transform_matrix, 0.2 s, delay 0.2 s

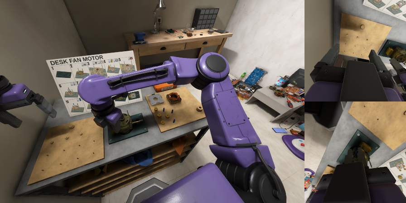R 390 29 86, 0 0 -100, 74 67 0, 18. L 478 269 178, 0 0 -100, 0 -100 0, 94. Base. Head -23 46. Camera 124 -31 476, 64 -27 -72, -39 -92 0
right matrix: -0.674 0.739 0.002 0.390 0.739 0.674 0.000 0.029 -0.002 0.002 -1.000 0.086; gripper: 0.018
left matrix: 1.000 0.000 0.000 0.478 0.000 -1.000 0.000 0.269 0.000 0.000 -1.000 0.178; gripper: 0.094
base: 0.000 0.000 0.000
head: -0.401 0.801

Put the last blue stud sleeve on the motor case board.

right matrix: -0.674 0.739 0.002 0.390 0.739 0.674 0.000 0.029 -0.002 0.001 -1.000 0.092; gripper: 0.000
left matrix: 1.000 0.000 0.000 0.478 0.000 -1.000 -0.001 0.269 0.000 0.001 -1.000 0.178
